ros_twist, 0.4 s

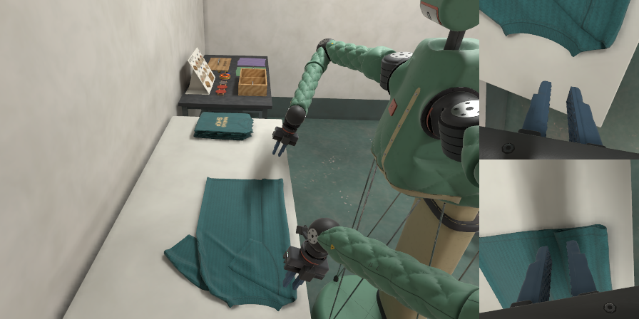R 503 -327 150, 32 0 -95, -95 0 -32, 19. L 495 397 152, 32 -1 -95, -95 0 -32, 19. Base. Camera 617 982 936, 4 -84 -54, -100 -6 1

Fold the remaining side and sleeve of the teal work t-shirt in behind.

right_twist: {linear: {x: 0.165, y: -0.021, z: 0.055}, angular: {x: 0.00, y: 0.30, z: -0.01}}
right_gripper: {position: 0.019}
left_twist: {linear: {x: 0.173, y: 0.008, z: 0.054}, angular: {x: 0.01, y: 0.30, z: 0.00}}
left_gripper: {position: 0.019}
cmd_vel: {linear: {x: 0.000, y: 0.000}, angular: {z: 0.000}}
